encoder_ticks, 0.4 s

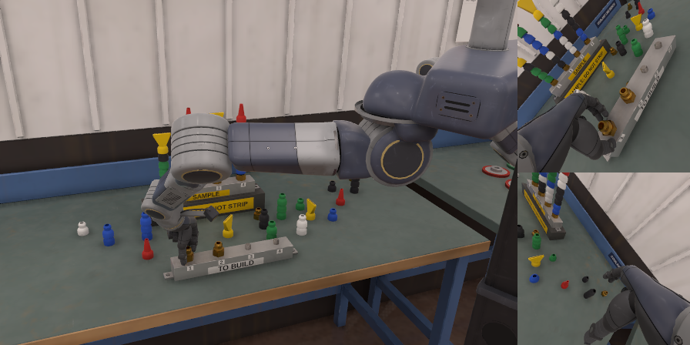R joints 94 60 -64 111 65 -86 2, 407 -417 1107, 0 0 -100, 100 0 0, 96, tips 15 -12 123, 24 105 124, 6 106 125, -10 40 66, -21 39 60. L joints 45 88 -132 65 -21 32 99, 557 257 909, 1 -1 -100, -57 82 -1, 41, tips 15 -18 124, 24 -75 125, 6 -74 125, -10 -41 62, -21 -40 56. Torso joints 685. Base. Camera -221 866 1555, 61 -68 -40, -74 -67 2
3118,2729,1324,3311,2790,1074,2076,96,15,-12,123,24,105,124,6,106,125,-10,40,66,-21,39,60,2565,3046,548,2786,1806,2407,3175,41,15,-18,124,24,-75,125,6,-74,125,-10,-41,62,-21,-40,56,685,0,0,2048

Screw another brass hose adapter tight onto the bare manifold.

3117,2729,1324,3310,2789,1074,2076,96,15,-12,123,24,106,124,5,106,125,-10,40,66,-21,39,60,2559,3097,477,2893,1852,2202,3337,40,15,-19,124,24,-74,125,6,-74,125,-10,-41,65,-21,-40,58,685,0,0,2048
